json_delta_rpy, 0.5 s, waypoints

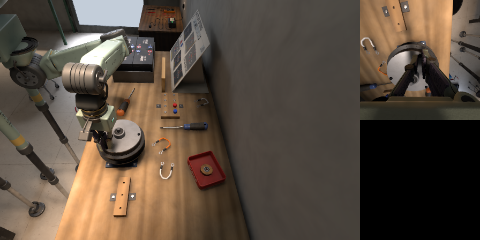R 524 -367 118, 0 0 -100, -95 31 0, 8. Camera 649 -766 636, 18 66 -73, 98 -19 7

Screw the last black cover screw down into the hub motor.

{"arm": {"position": {"x": 4.0, "y": -6.0, "z": 0.0}, "rotation": {"roll": 0.0, "pitch": 0.1, "yaw": -68.5}, "grip": 0.04}}
